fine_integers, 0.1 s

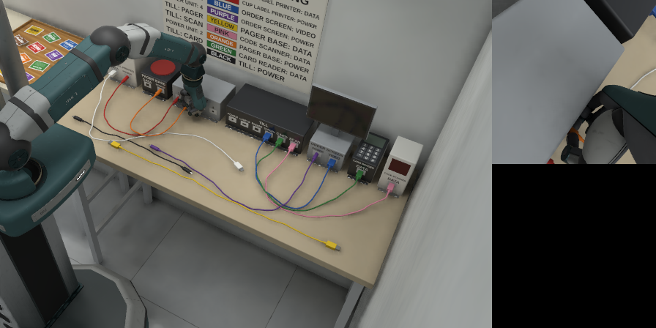R 144 612 877, -62 -4 -79, 78 -12 -61, 0, tips 16 36 106, 19 56 109, 7 44 63. Base. Camera 849 -483 2039, -26 62 -74, 89 45 6
14361,61211,87699,-19620,-17649,7181,0,1626,3609,10563,1903,5581,10853,661,4415,6330,0,0,0

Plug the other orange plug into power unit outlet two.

14429,61443,87964,-19613,-17644,7197,0,2035,5479,9426,2257,3700,9452,659,4417,6321,1,1,0
